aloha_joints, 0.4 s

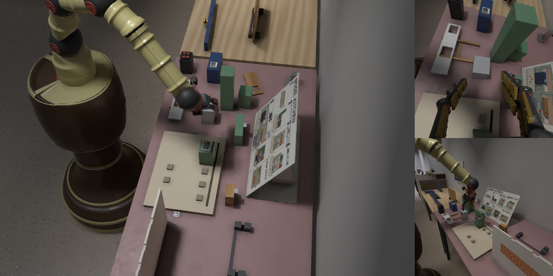R joints 36 16 43 76 39 63 28, 571 -201 159, 19 55 -82, 98 -3 21, 76. Torso joints 225. Base. Camera 596 -1389 1511, -1 61 -79, 100 -1 -2
[0.627, 0.285, 0.742, 1.330, 0.675, 1.092, 0.493, 0.58, 0.225, 0.000, 0.000, 0.000]

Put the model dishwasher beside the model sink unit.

[0.566, 0.385, 0.704, 1.295, 0.626, 1.125, 0.768, 0.58, 0.225, 0.000, 0.000, 0.000]
